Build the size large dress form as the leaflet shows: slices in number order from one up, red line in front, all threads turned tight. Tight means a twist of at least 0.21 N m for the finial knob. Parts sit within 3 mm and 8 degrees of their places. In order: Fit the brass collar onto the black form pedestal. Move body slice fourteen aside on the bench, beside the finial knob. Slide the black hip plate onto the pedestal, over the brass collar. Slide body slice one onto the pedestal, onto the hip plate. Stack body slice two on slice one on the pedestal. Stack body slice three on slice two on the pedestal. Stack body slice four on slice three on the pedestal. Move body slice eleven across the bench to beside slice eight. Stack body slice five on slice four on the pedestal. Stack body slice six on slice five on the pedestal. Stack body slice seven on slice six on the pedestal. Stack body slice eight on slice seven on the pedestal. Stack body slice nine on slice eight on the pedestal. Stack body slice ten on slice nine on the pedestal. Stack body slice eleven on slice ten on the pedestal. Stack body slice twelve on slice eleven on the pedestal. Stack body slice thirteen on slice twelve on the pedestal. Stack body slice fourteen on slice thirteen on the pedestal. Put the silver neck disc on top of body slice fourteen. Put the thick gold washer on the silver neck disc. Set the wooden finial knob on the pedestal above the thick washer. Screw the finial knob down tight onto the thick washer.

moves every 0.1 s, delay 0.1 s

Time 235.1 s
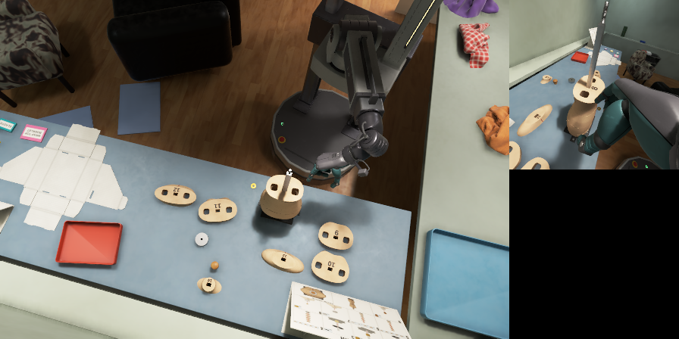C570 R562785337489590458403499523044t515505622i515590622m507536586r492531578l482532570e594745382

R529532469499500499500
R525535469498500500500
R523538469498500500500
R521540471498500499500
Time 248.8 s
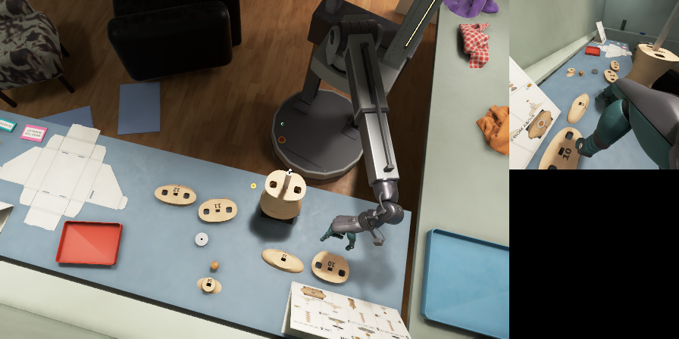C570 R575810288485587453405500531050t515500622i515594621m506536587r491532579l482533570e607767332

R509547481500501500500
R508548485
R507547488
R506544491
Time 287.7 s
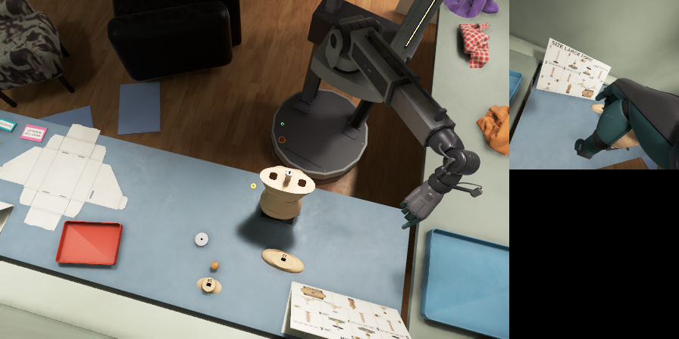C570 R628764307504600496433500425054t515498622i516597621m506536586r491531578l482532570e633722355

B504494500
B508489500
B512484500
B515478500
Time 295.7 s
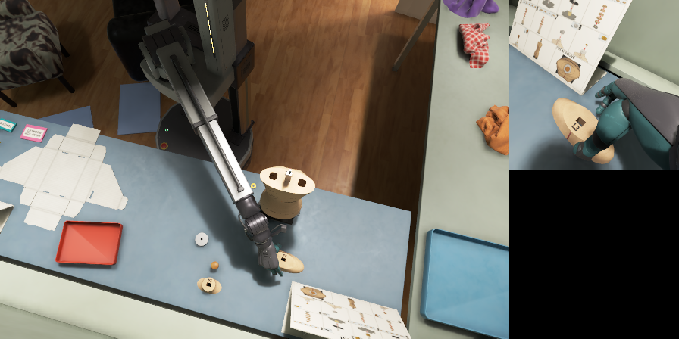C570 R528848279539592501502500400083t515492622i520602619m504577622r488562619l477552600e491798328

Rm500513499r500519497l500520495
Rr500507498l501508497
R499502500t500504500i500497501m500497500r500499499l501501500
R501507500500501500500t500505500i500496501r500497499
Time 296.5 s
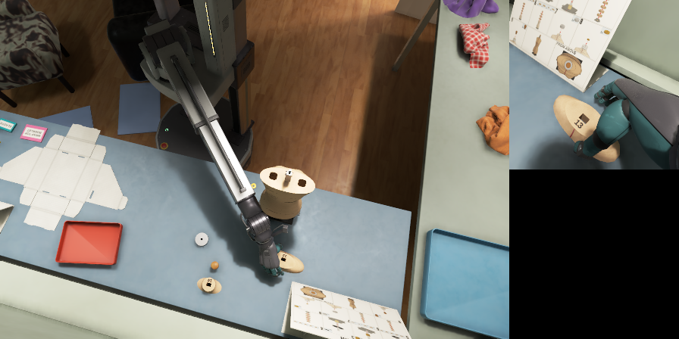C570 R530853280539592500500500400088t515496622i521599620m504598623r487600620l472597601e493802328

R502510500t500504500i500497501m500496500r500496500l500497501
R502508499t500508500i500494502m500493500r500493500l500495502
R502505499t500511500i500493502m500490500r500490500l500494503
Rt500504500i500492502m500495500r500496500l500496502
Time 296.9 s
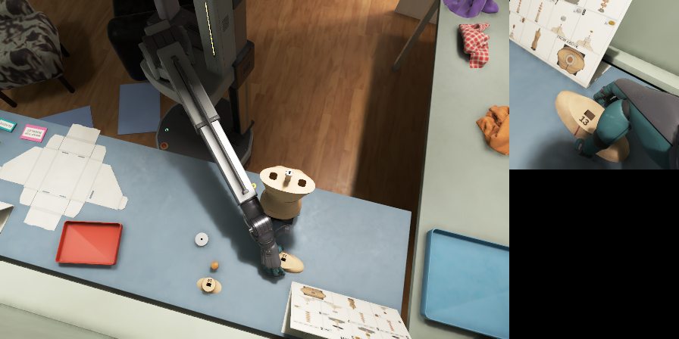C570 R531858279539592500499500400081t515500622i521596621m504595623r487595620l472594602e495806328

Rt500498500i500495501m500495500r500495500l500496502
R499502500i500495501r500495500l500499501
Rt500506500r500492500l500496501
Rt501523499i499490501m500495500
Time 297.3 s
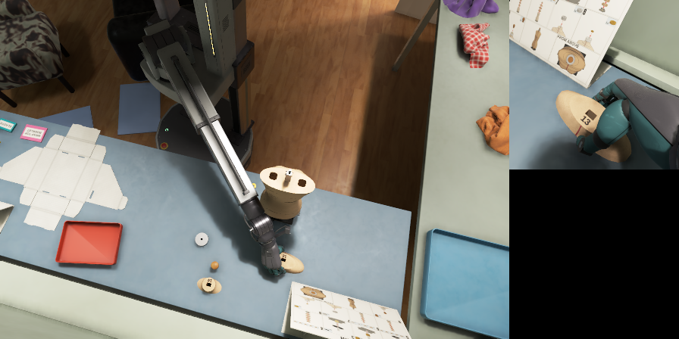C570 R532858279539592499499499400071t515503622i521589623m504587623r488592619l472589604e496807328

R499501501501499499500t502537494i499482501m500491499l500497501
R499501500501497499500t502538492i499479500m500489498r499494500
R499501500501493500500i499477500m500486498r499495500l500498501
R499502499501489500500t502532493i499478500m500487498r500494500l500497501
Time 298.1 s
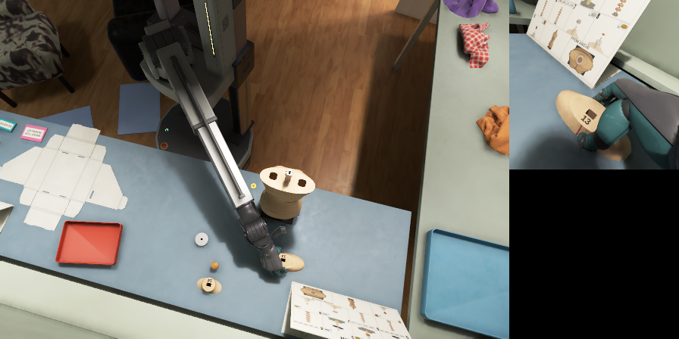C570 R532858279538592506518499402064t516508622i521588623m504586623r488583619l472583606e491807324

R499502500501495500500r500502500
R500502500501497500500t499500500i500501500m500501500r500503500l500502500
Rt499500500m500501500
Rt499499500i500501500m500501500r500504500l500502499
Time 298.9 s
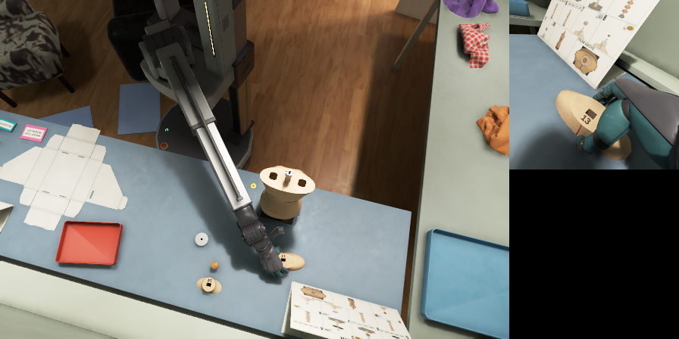C570 R532858279538592509524500403077t516502623i521595622m504593623r488587619l472589604e490807322

R499501501500512499500i500498501r498510500
R499501501500512500500t500501500r498507500
R499500501501511500500
R499500500501509500500r498500500
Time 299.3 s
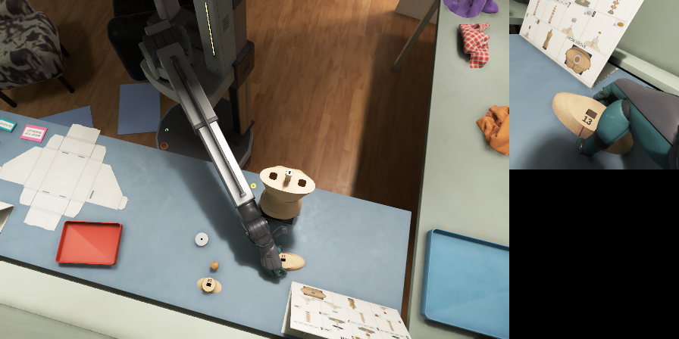C570 R532858279539592503508500400080t515500622i521595622m504595623r488601619l472594602e493807326

R499500500500506500500r499499501
Rr499497501
Rr499494501
Rr499493501
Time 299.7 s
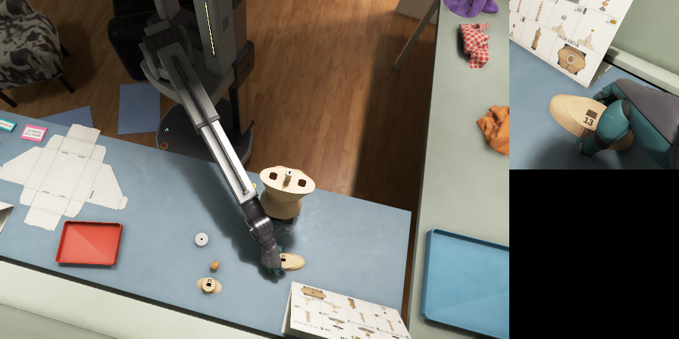C570 R532858279539592499499500400079t515500622i521594622m504595623r487603619l472594602e496807328

Rr499492501
Rr500493501
Rr500493501
R499503500r500493501
R499507499r500493501
R499509499t500503500i500497501m500496500r500494501l500497501
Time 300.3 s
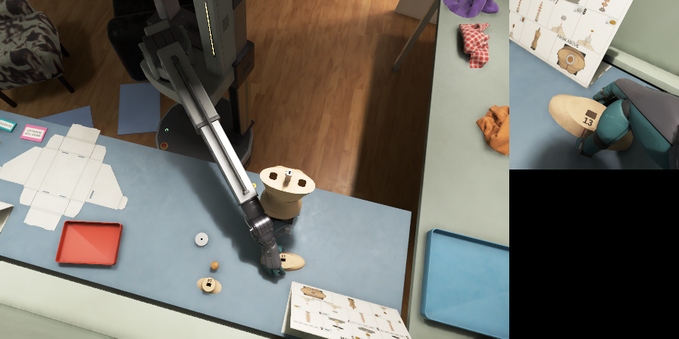C570 R531858279539592498499499400079t515500622i521594622m504595623r488597619l472594602e496807328

Rt500507500i500493501m500493500r499493500l500494502
Rt500510500i500490501m500490500r498490501l500492503
R501507500503500499500t500511500i500489501m500489500r498486501
Rt500497500i500494500m500488500r498485501l501495502
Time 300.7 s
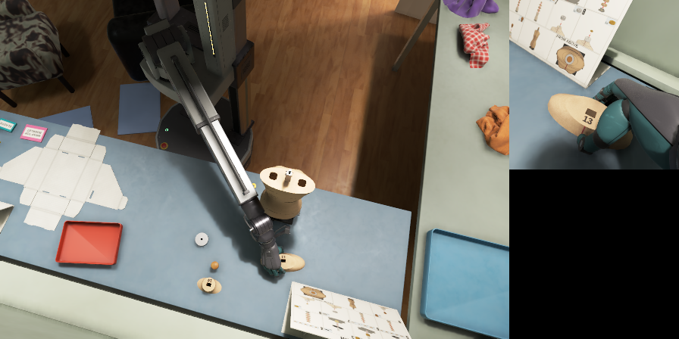C570 R531859279538592497498497400067t515506622i521587623m504589623r489595618l472588605e496808328

Rt500503500m500499500r498487501l501496501
Rt501519499i500489501m500497500
Rt502535495i499484500m500495500r499489501
Rt502538492i499481499m500492499
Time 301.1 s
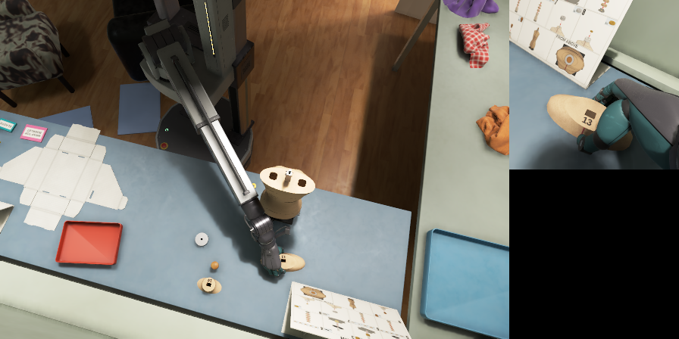C570 R531859278538592497498497400065t515506622i521585623m504587623r489593619l473583606e496808328

Rt502537492i499478498m500489498r499488501
Ri499476498m500488498r499486501l500498501
Rm500487498
hold
R500505502
R500501502
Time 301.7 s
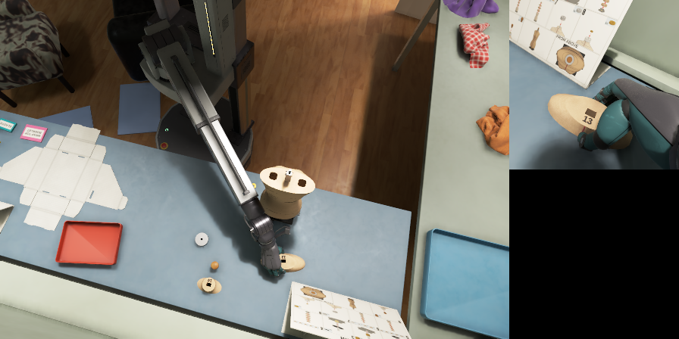C570 R531858278538592497498497400063t516509622i521586623m504588623r489593619l473582606e496808328

R500496502
R500492501r499491500l500498500
R499483500t501536491i500475498r499499500
R498471500
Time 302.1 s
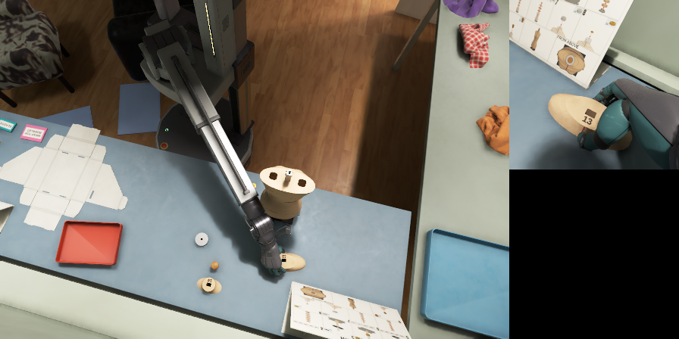C570 R532857279539592499498499400063t516508623i520585623m503587623r488586620l473581607e496806328

R492461502i500476498r500498500l500501500
R483456505501501500500
R474453508500502499500
R470453511500503499500
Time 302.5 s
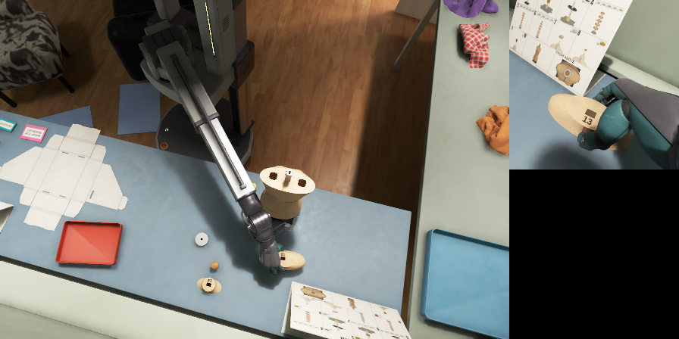C570 R528842280539592499498500400063t515509623i521585623m503587623r488587619l472581606e493793330

R469456513
R469456514500502500500
R470456515500503500500
R472455516
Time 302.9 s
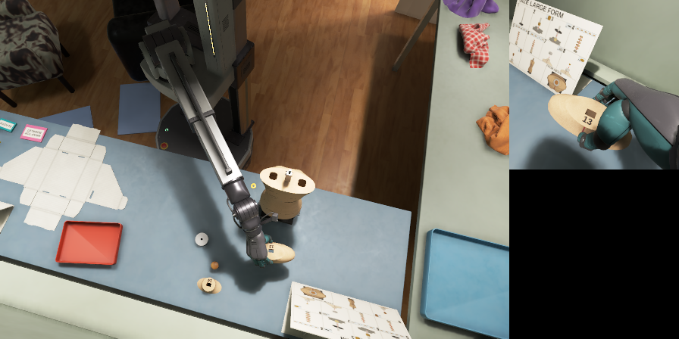C570 R516822285540592498494500400063t515509623i521585623m503587623r488587619l472581606e481776337

R474454517501502501500
R476453519501503501500
R478453520500503500500
R480453521500502500500t500536491m501488499r501498500l500499500
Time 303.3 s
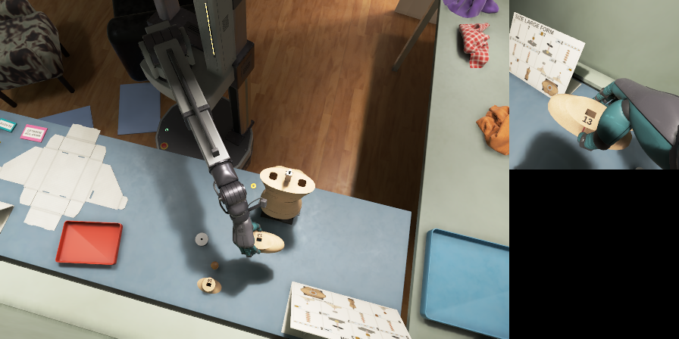C570 R505803293539592496490500401063t515509623i521585623m503587623r488587619l472581606e473759345

R483452522500502500500
R485452523501502500500
R488452525501502500500l500502500
R490453527500502500500
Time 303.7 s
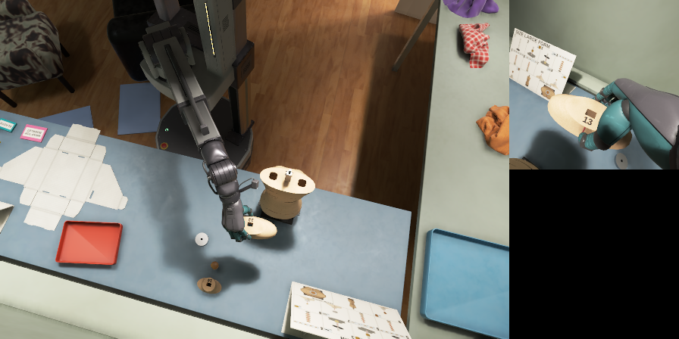C570 R497782302539592495486500401063t514509623i521585623m504587623r489587619l472581606e467742355

R493453530500502500500
R496455532
R499459535501501500500t503536491l500498500
R501462539501502500500
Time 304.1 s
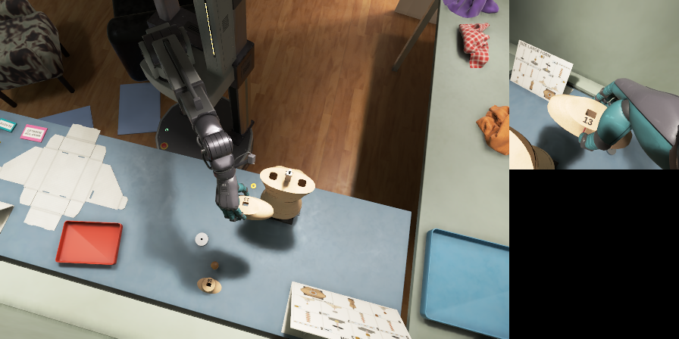C570 R495763315539592493484500401063t513509623i521585623m504588623r489588619l472583606e464726368

R505470542
R508480542500501500500l500503499
R510486535l500499501
R509488522
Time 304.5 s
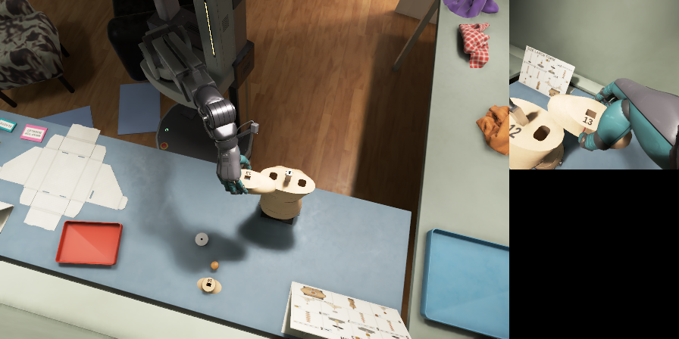C570 R496750333538592492481500402063t514509623i521585623m504587623r489587619l472582606e466716384

R506491510t503536491l500504499
R503494503l500499500
hold
R499499500t504536491l500499500
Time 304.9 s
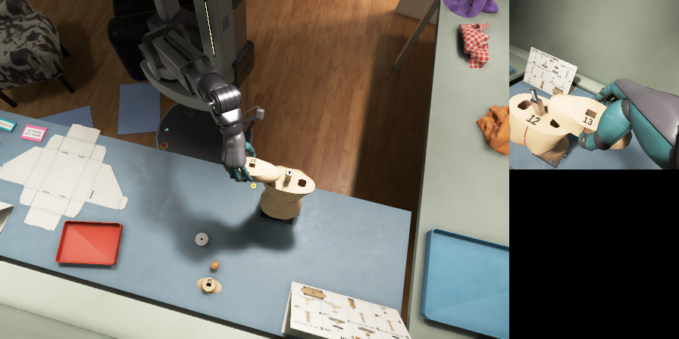C570 R500746339538592493481500402063t514509623i521585623m504587623r489587619l473584606e469713389

hold
Rr500498500l500503499
hold
Rl500504499
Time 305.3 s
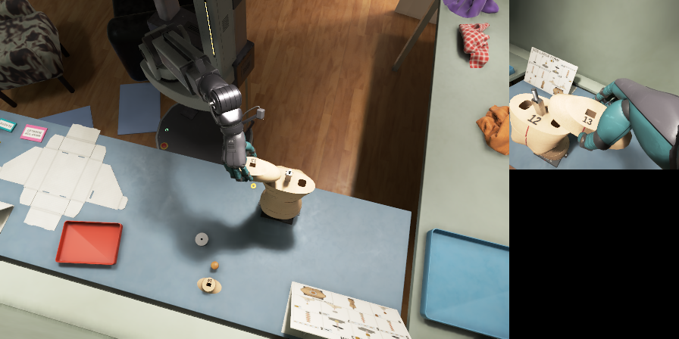C570 R500746339538592493481500402063t515509623i521585623m504587623r489587619l473584605e469713389

Rl500504499
R498495500
R498488500
R500480499499501500500m500488499l500502499
R504474498
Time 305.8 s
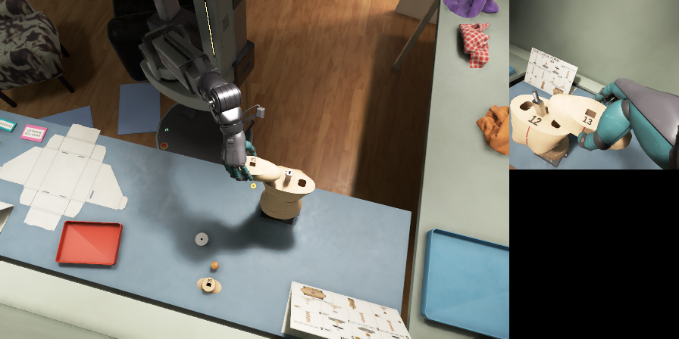C570 R500744339538592493481500402063t515509623i521585623m504587623r489587619l473588604e469711389

R512475498
R521484496499500499500l499504499
R528493495
R531498494499500500500
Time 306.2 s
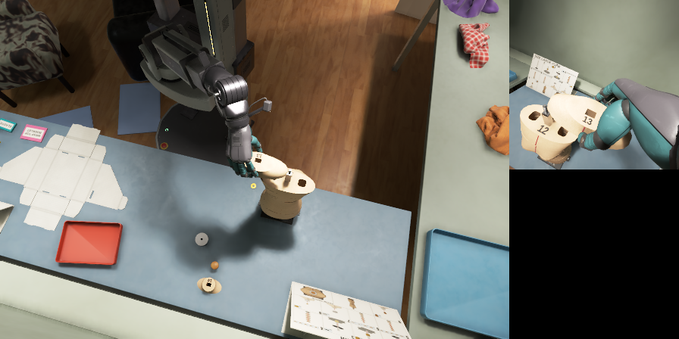C570 R505735339538592491480499402063t515509623i521585623m504587623r489587619l472591603e474703388

R531499494498501500500
R531499494t502536491i499475498l500499501
R529500495
R525502495
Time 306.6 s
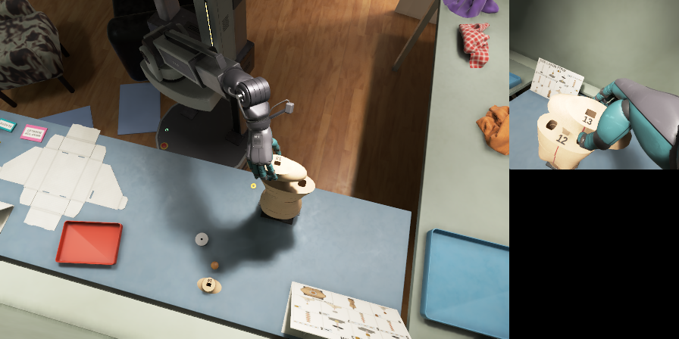C570 R519734336538592489479497402063t515509623i521586623m504587623r489587619l472593603e487703386

R517505497l500498501
R508506498
R501508499
R498510500l500498501
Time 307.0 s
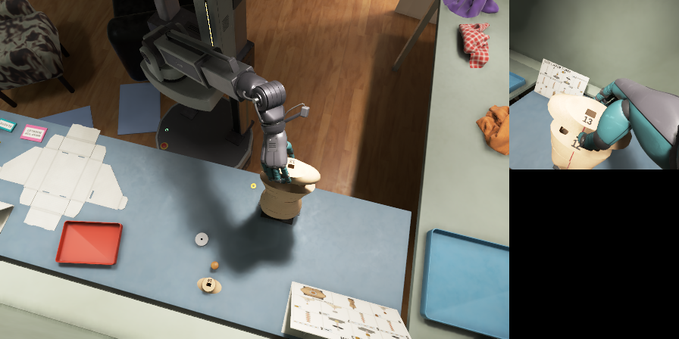C570 R528736335538592489479497402063t515509623i521586623m504587623r489587619l472591604e495704384

R498514500
R498516499
R498513499l500498501
R498507500
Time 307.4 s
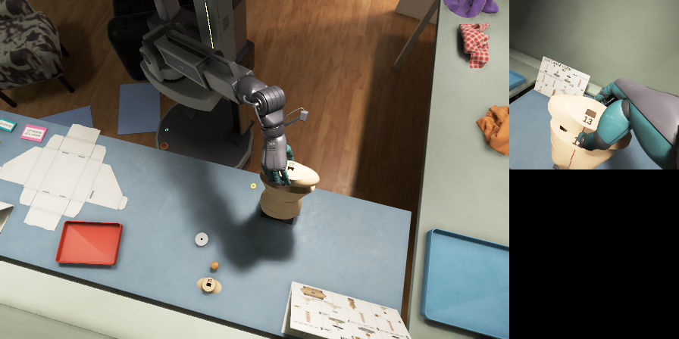C570 R528743335538592489480497402063t515509623i521586623m504587623r489587619l472589604e494709384

hold
Rl500498501
hold
hold
R498501500500499500500r501498500l500498501
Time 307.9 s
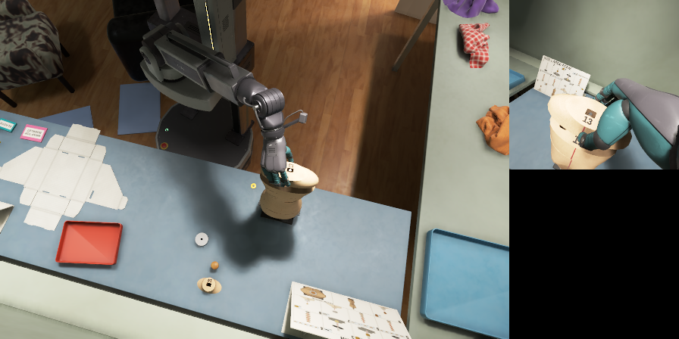C570 R528745335538592489479497402063t515509623i521586623m504587623r489587619l472586605e494711385

R498504500500498501500
R498506500
R499506500l500498500
hold
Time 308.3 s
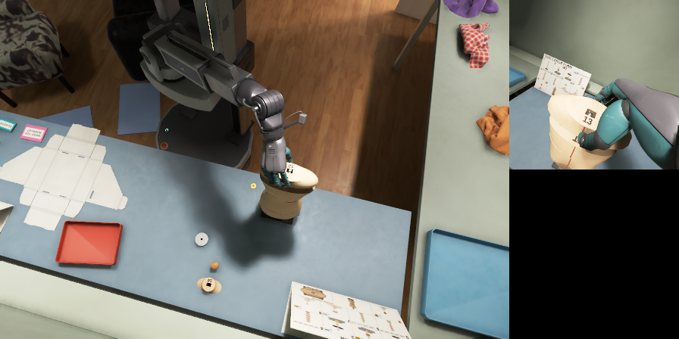C570 R528747335537592490481497402063t515509623i521586623m504587623r489587619l472584606e494712385

hold
Rt501536491r500498500l500504499
Rl500498501
R498501499i500475498l500501500
R498507499l500502499
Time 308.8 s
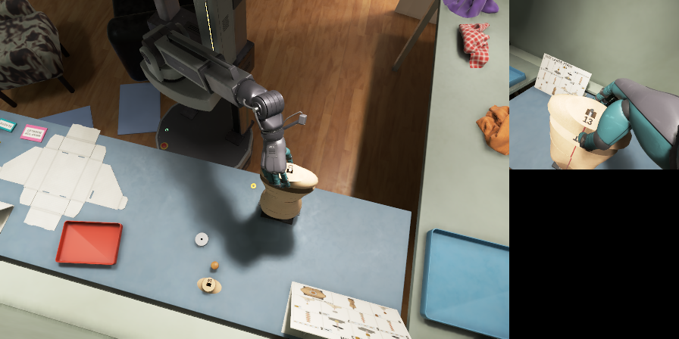C570 R528747335537592490481497402063t515509623i521586623m504587623r489587619l472585605e494713385

R498515499t502536491l500499500
R498522499l500501500
R498525499l500504499
R499521499t503536491l500503499
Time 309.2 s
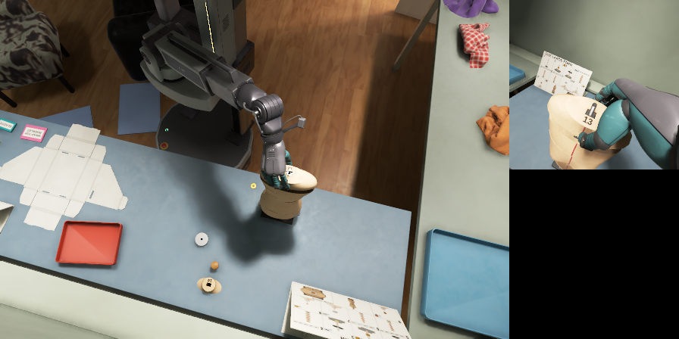C570 R528753335537592490481497402063t515509623i521585623m504587623r489587619l472584606e494719385

R498515499t502528494i499481499m500490499l500499500
R498508500t500510499i500494500m500497500r500499500
Rt499500500i500501500m500501500r500501500
R499501499t499499500l500501500
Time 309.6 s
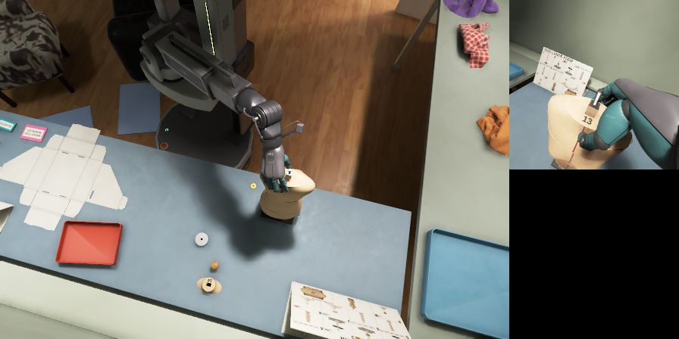C570 R528760335538592490481497402064t516509623i521586623m504588623r489587619l472585605e493724385

Rt499499500m500501500r500501500
Rt499500500i500501500m500501500r500502500
Rt499498500i500503500m500503500r500504500l500502499
Rt500494499i500506499m500506500r500507500l500506498
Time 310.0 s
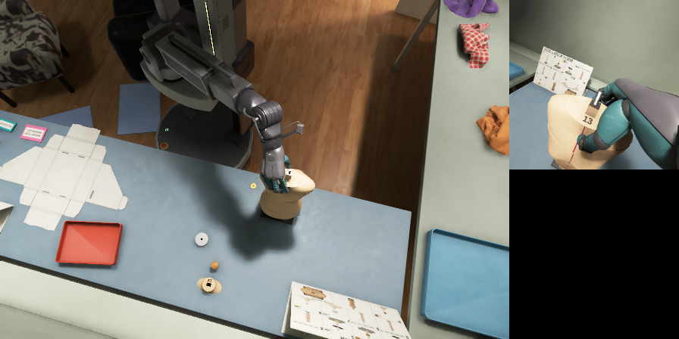C570 R528761335538592490481497402069t515505623i521588623m504590623r489589619l472586605e494725385

R498499500t500493499m500507500r499506500l500507498
R497497500t500496499m500504499r499503500
R496494500t501500500m500500499
R494489501t500502500m500498500r499499500
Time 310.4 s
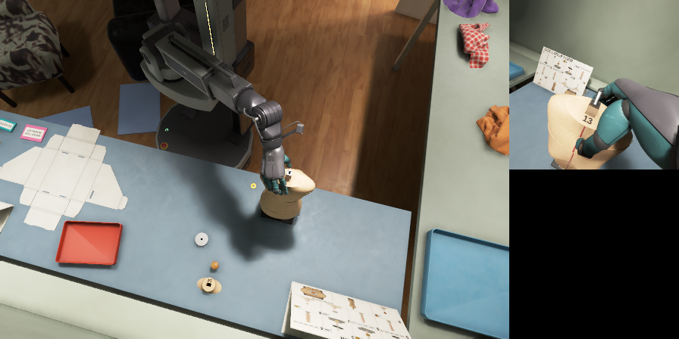C570 R528760335537592490481497402081t515499622i521593622m504596623r489595619l472593603e493725385

R492484502l500501500
R490479502
R489477502
R491481502
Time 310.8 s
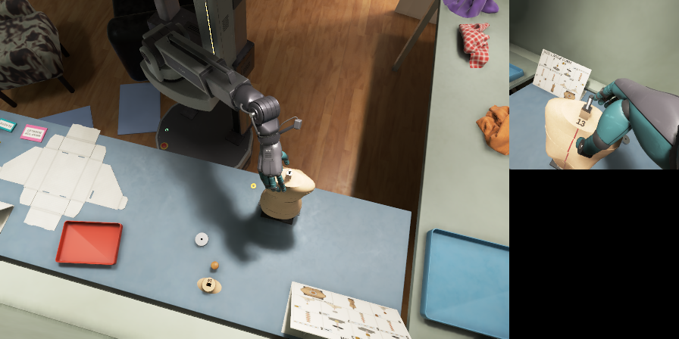C570 R525754336537592490481497402078t515501622i521594622m504594623r488594619l472594602e491719386

R493486501
hold
hold
hold
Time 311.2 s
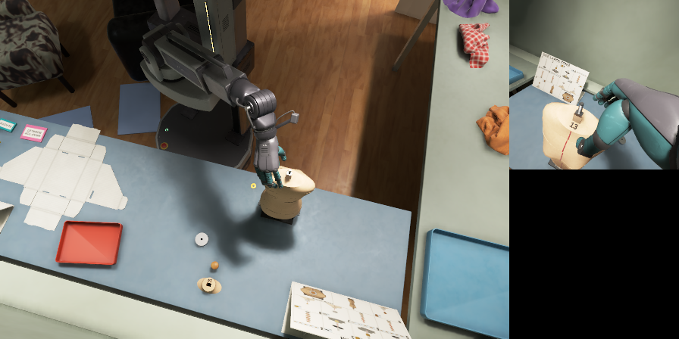C570 R523748337537592490481497402078t515501622i521594622m504594623r488594619l472594602e489714386

hold
Ri500501500
Rt500497501i501503499m501502500r500493500l500498501
Rt500493501i502507498m501506500r500469495l501482504
Rt500491500i502508498m502509500r501450480l504461498
Rt500492500i502507498m502509500r503448464l508447479
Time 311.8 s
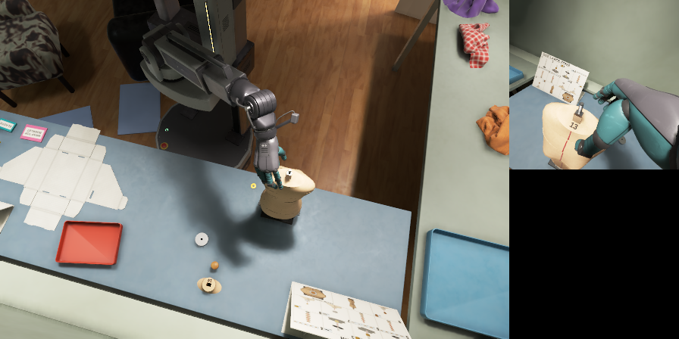C570 R523748337537592490481497402087t515496623i523598621m505598623r488575618l473584606e489714386

Rl508457467
Rr501487480l505477474
Rr501497493
Rr501498494l502498492
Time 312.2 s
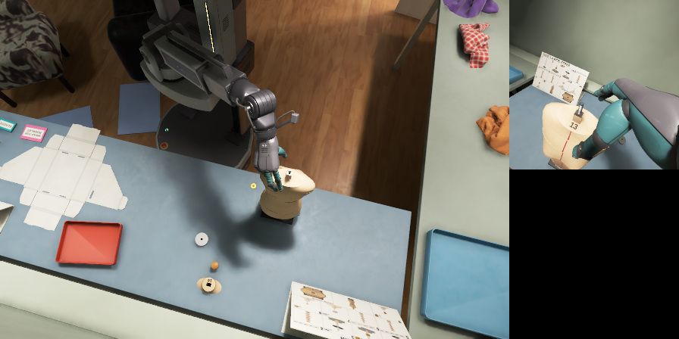C570 R523748337537592490481497402093t515490622i524603619m506605623r490533583l480533577e489714386

R495496498t500504500i500497501m500496500
R489492495t500508500i500493502m500493500l502500496
R480493487t500510500i500491503m500490500
R471499477t500510500i500491503m500489500
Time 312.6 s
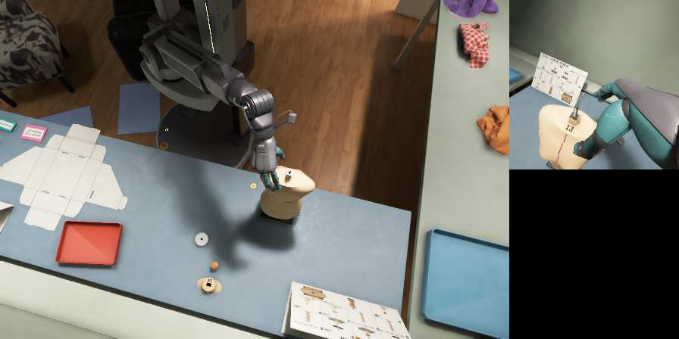C570 R520746335538592490481497402089t515495623i524599621m506600623r491531578l481532571e488713385

R466506468t500509500i500492502m500491500
R464512464500501499500t500505500i499499500m500498500r500500499l501500499
R465518464t501517499i499493501m500492499r500499496l501499497
R467523465t500499499i500498500m500498499r500500499l501500500
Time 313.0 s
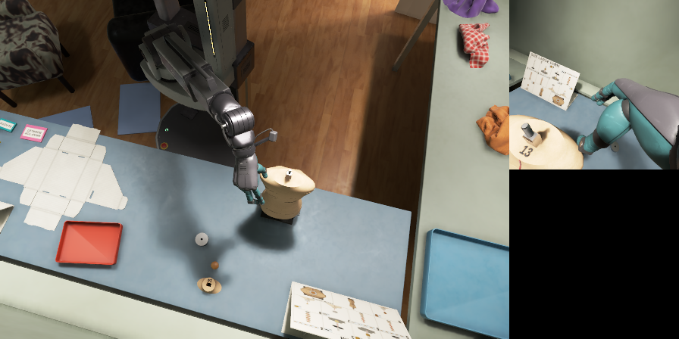C570 R507750321538592490481497402072t515505622i524592622m506591623r491531578l482532570e477715375

R470528466t500498500m500499500l500500501
R473531467500501500500t500494500
R475535468r500500501
R477538470500501499500
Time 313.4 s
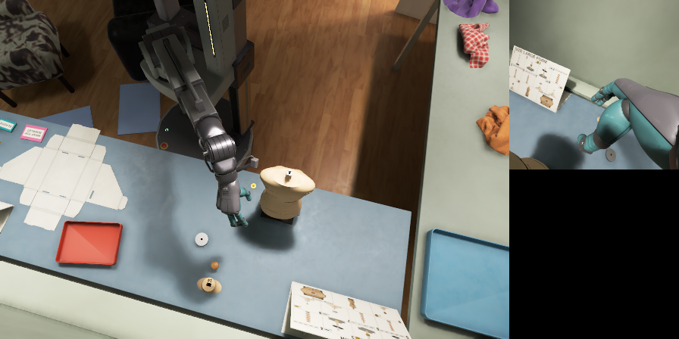C570 R495763307539592490480498402068t515506622i524589623m506589623r491531578l481532570e467725362

R480540472
R481543473
R481544474500501500500
R481544476
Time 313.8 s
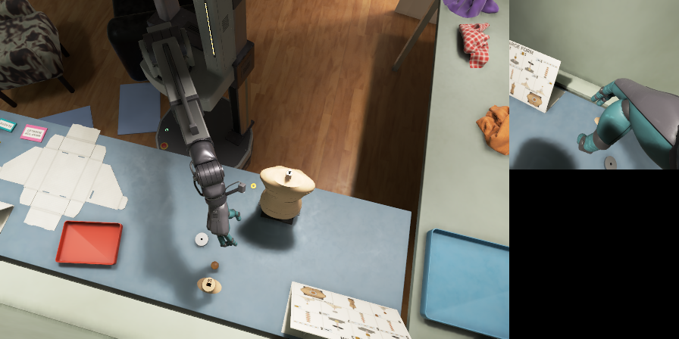C570 R486781294539591490480498402068t515506622i524589623m506590623r491531578l482532570e460739351

R481544476500501500500
R480544476500501499500
R479543476
R478543476500501500500
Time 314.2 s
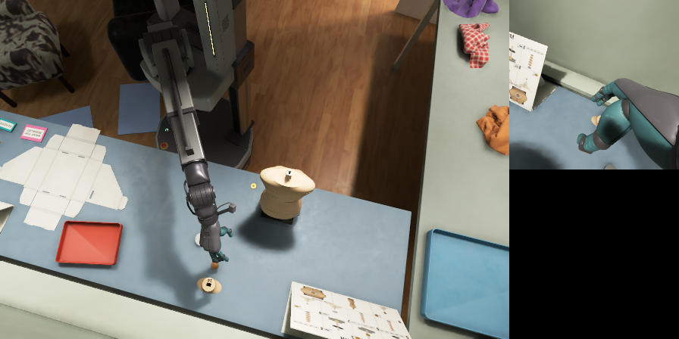C570 R479800284540591490479499402068t515506622i524589623m506590623r491531578l482532570e454755342

R477541475500501500500
R475540475
R474540475500501499500
R473539474
